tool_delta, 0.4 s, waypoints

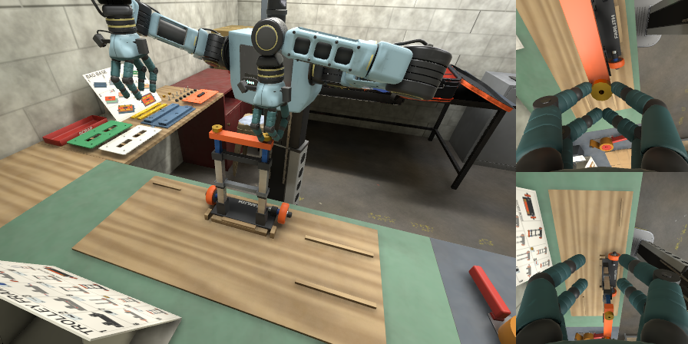R -308 212 656, 1 100 1, 29 -1 96, 40, tips 18 -28 131, 19 28 131, -19 28 131, -19 -28 131. L 42 289 565, 7 100 -5, 55 0 84, 21, tips 19 18 131, 19 -19 131, -19 -6 127, -19 7 127. Base. Camera 652, 1 58 81, 100 -3 0

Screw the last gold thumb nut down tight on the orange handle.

R500500500500500500499t500500500i500500500m500500500r500500500 L504487500507500586485t500490497i500515495m500502499r500498499 B500500500
